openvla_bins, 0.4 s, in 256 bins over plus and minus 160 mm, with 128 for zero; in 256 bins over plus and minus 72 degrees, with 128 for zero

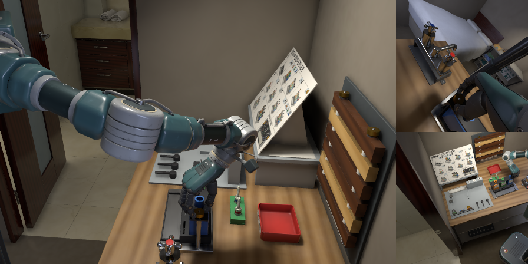R 3 200 917, -3 88 47, -92 16 -35, 22, tips 15 27 125, 24 65 125, 6 64 126, -10 40 66, -21 39 60. Base. Camera 750, 2 -88 -47

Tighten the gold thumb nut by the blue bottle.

128 128 128 128 133 130 10 130 150 120 126 120 125 128 119 123 128 128 126 128 128 127 128 128 128
